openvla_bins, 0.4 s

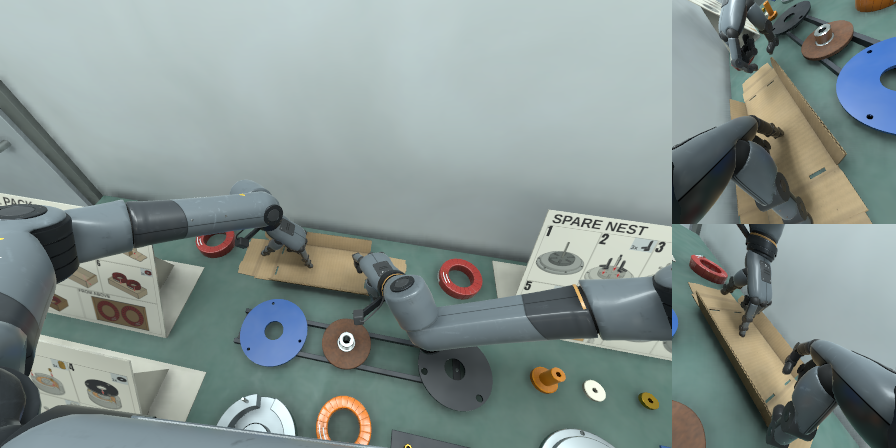R 75 139 727, -3 48 87, -28 -85 46, 27, tips 18 16 108, 27 76 109, 6 44 74, -13 40 67. L -132 87 809, -24 55 80, -97 -20 -15, 74, tips 17 13 122, 30 -112 121, 6 -44 75, -13 -40 67. Base. Head 6 52. Camera 718, 0 -62 -79

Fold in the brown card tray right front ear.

134 146 142 138 112 115 39 128 134 127 128 122 127 128 128 126 128 128 126 125 127 129 128 128 128 155 128 128 128 128 131 129 128 128 128 128 128 128 128 128 128 128 128
